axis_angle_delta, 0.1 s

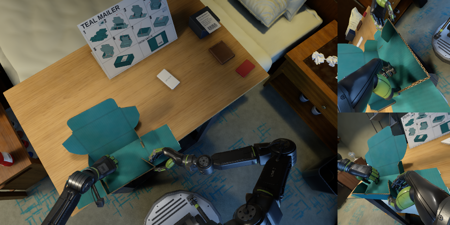R 385 -82 55, 12 89 -44, 99 -13 0, 26, tips 15 29 123, 20 68 124, 4 71 125, -13 70 122, -28 72 109. L 486 101 24, 18 20 -96, -3 98 20, 40, tips 15 -20 124, 21 -74 125, 4 -74 125, -13 -75 122, -28 -77 109. Base. Camera 264 -67 1125, 25 -18 -95, -58 -81 1

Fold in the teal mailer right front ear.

right position: 0.6 0.7 -0.2; gripper: 0.9; thumb: 0.1 0.5 -0.1; index: 0.0 -0.4 0.0; middle: 0.0 -0.3 0.0; ring: 0.0 -0.3 0.0; little: 0.0 -0.3 0.0
left position: -0.2 0.0 -1.0; rotation: 0.95 0.30 0.06 1.0; gripper: 5.2; thumb: 0.0 0.0 0.0; index: 0.1 -2.4 0.0; ring: 0.0 0.0 0.0; little: 0.0 0.0 0.0
